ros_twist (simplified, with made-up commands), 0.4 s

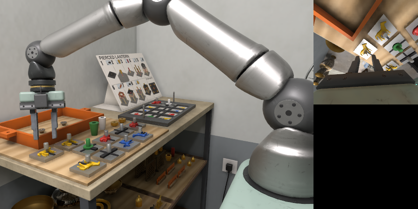R 640 118 73, -14 15 -98, -72 -69 0, 36. Base. Camera 52 559 328, 46 -86 -24, -88 -47 1

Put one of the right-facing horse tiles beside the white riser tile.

twist: {linear: {x: 0.000, y: 0.000, z: -0.057}, angular: {x: 0.00, y: 0.00, z: -0.02}}
gripper: {position: 0.000}
cmd_vel: {linear: {x: 0.000, y: 0.000}, angular: {z: 0.000}}
